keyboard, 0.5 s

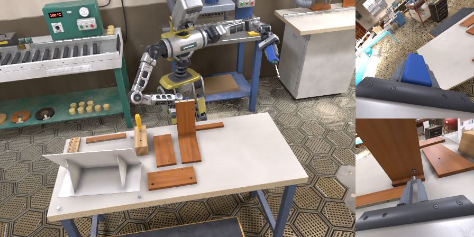R -55 1157 1404, 9 35 -93, -100 0 -10, 12. L 499 790 1549, 5 41 -91, -71 65 25, 42. Base. Camera 1194, -4 62 79, 100 7 0

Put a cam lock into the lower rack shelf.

R> f1 s27 x12 L> x10
